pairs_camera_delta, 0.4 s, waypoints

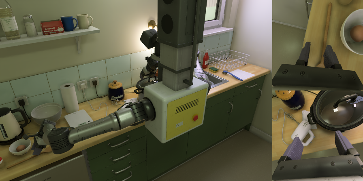R 83 -112 1541, -21 49 85, 90 -24 36, 84. L -613 368 1222, -46 88 9, -57 -37 73, 38. Base. Camera 1116, -4 -88 -48

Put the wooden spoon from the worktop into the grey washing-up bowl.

R: position x=+0 y=+0 z=+0 | L: position x=+2 y=-3 z=+31 | base forward=+0 left=+0 turn_left=+0.0
